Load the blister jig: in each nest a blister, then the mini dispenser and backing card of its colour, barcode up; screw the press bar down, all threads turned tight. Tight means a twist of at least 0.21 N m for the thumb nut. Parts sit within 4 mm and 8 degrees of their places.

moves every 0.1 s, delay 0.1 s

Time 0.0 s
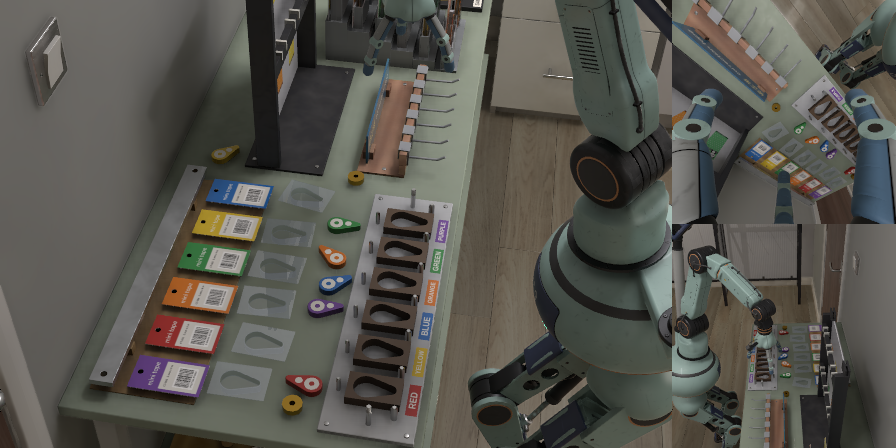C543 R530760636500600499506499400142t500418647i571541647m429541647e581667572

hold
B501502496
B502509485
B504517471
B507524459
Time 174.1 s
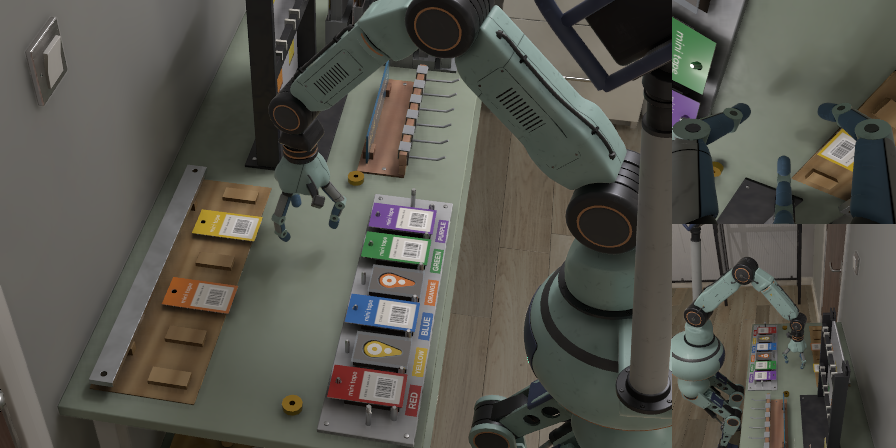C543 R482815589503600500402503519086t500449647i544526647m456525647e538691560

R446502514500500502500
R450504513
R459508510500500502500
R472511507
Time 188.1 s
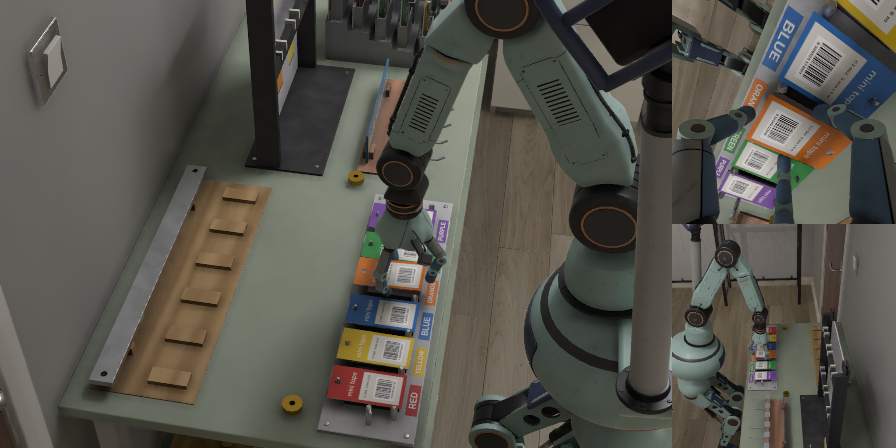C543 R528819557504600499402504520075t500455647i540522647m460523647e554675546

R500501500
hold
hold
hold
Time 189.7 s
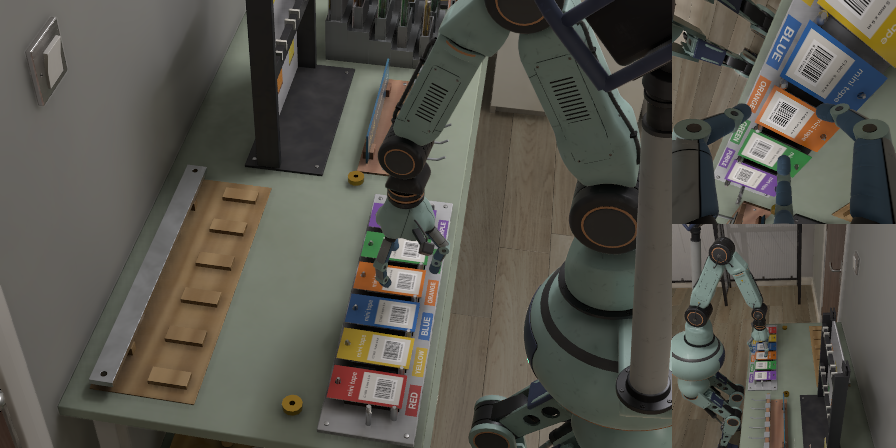C543 R528811557504600499402504520083t500450647i543524647m457525647e561671544

R499493500
R500498500
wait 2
B501499500
B502495500
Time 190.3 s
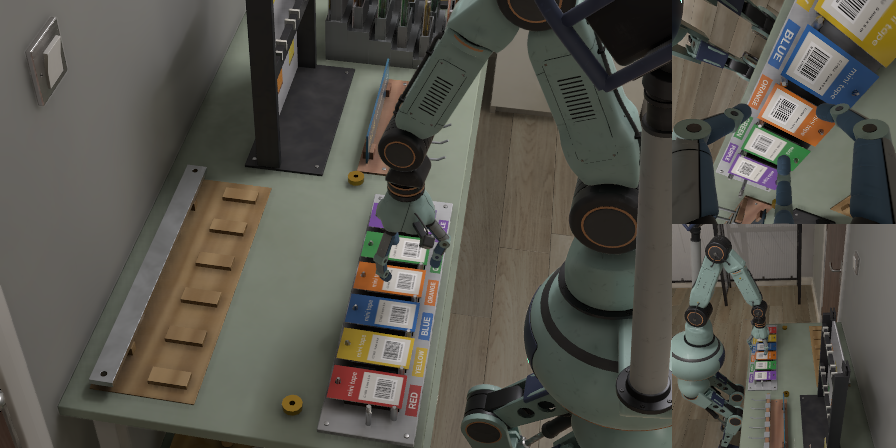C543 R528809557504600499402504520083t500450647i543524647m457525647e564669543

B505488500
B508480500
B511474500
B513470500
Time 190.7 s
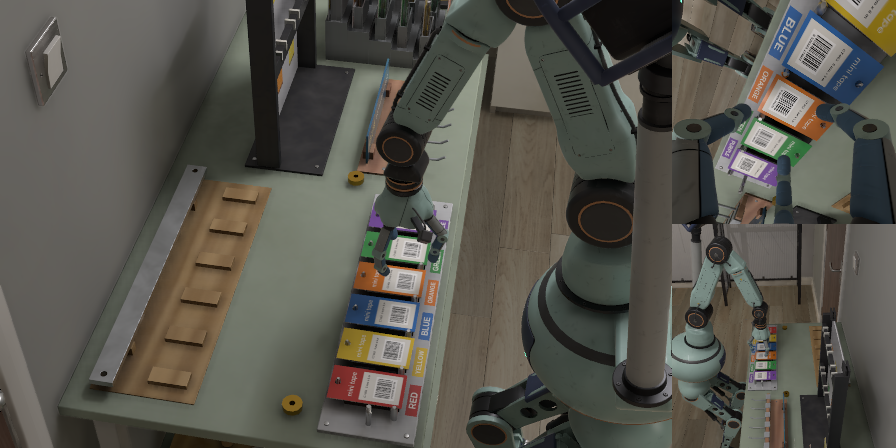C543 R527809562504600500402504520083t500450647i543524647m457525647e563669548

B514468500
B514467501
B513469501
B512472500
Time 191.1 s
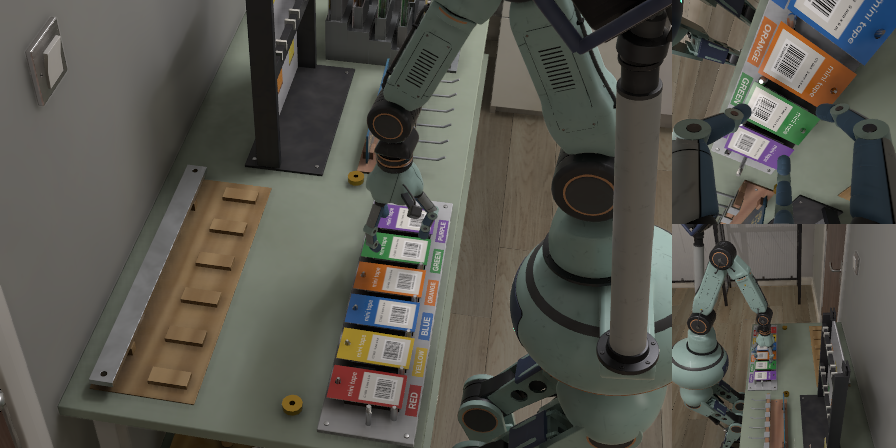C543 R523809578504600499402504520083t500450647i543524647m457525647e559669566

B509478500
B507484500
B504492500
hold
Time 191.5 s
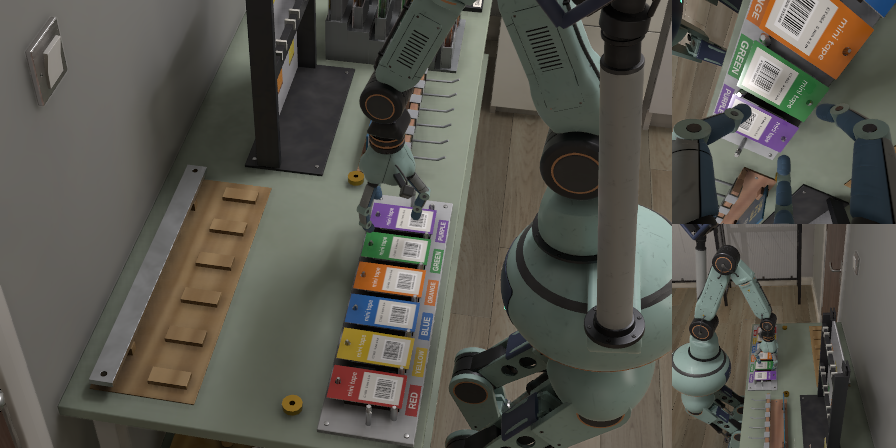C543 R521809588504600499402504520083t500450647i543524647m457525647e558669573

hold
hold
hold
hold
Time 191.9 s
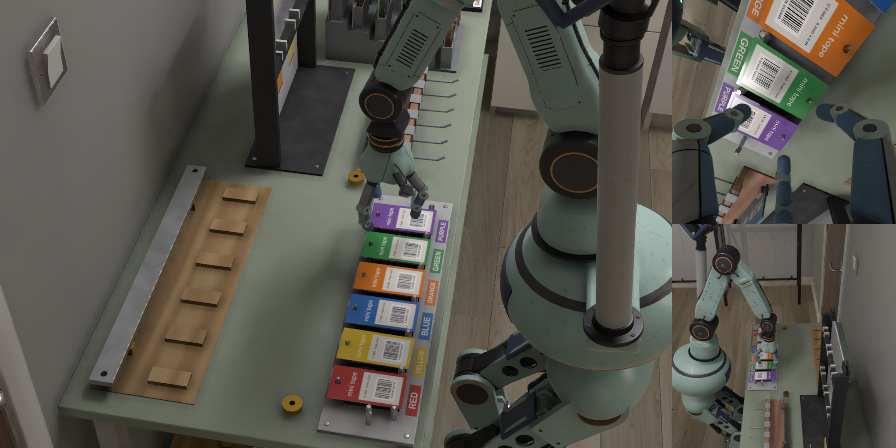C543 R521809587504600499402504520083t500450647i543524647m457525647e558669574

hold
hold
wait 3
R497496500t500505500i496498500m504498500
R493492499
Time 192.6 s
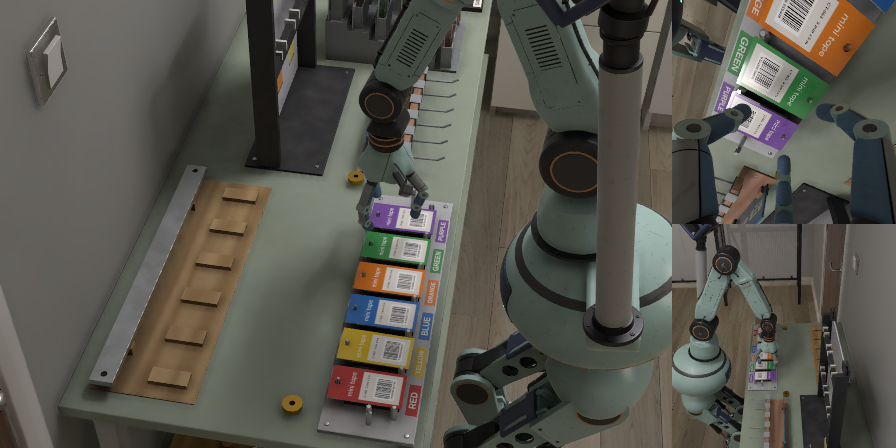C543 R521809588504600499402504520083t500451647i542524647m457524647e558669574

R480492497t500505500i496498500m504498500
R467495495t500505499i494496499m506496499
R456498494t500514497i483490496m517490496
R450500493t500501500i499500500m501500500
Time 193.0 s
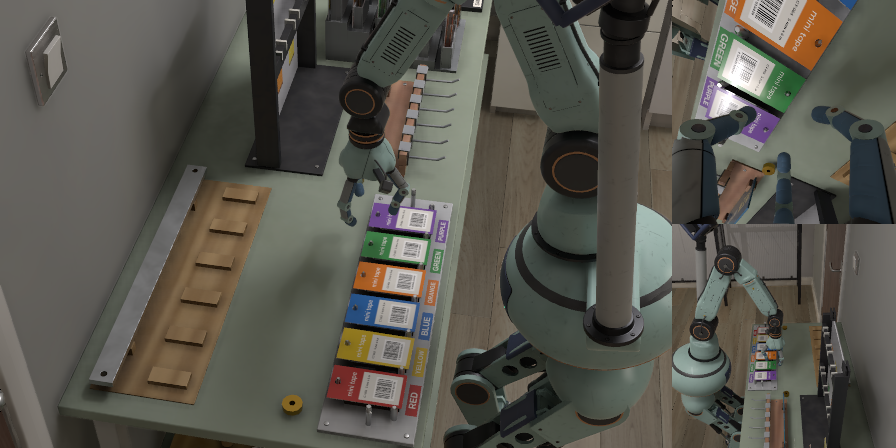C543 R508806586504600500402504520061t500461646i533519646m467519646e553671573

R447501492500500501500t500496501i504503501m496503501
R446500492
R447500493
R447500493
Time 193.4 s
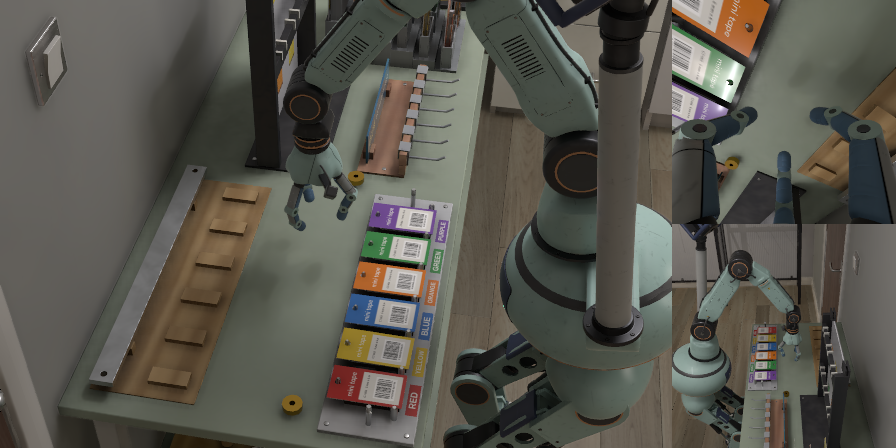C543 R487806583504600500402504520069t500457647i536521647m464521647e544677573

R448500493500500502500i501500500m499500500
R447500493
R447501493
R447501493
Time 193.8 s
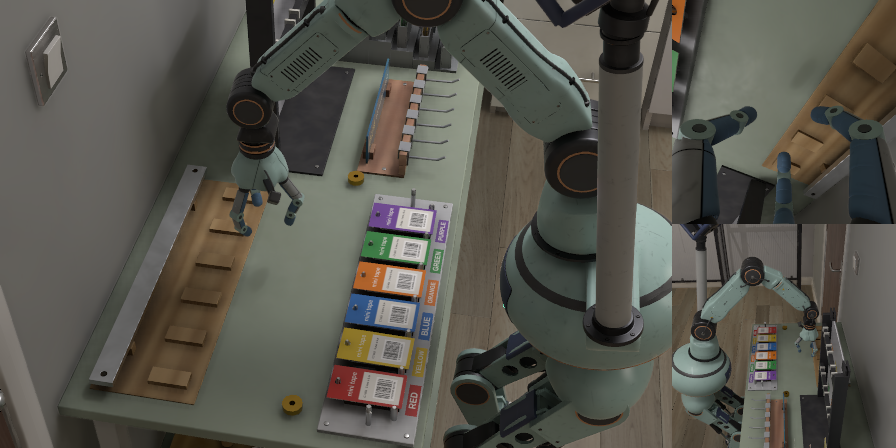C543 R462806580503600500402503520070t500457647i537521647m463521647e528689572

R448500493500500502500
R448500492
R447500492
R447501493
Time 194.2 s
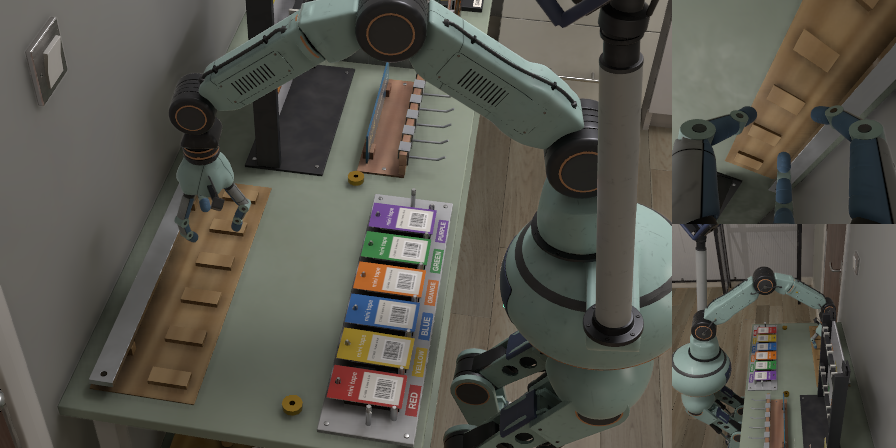C543 R442806577502600500402502520070t500457647i537521647m463521647e519700571

R448507494
R451513494500500502500
R466520496
R481523498
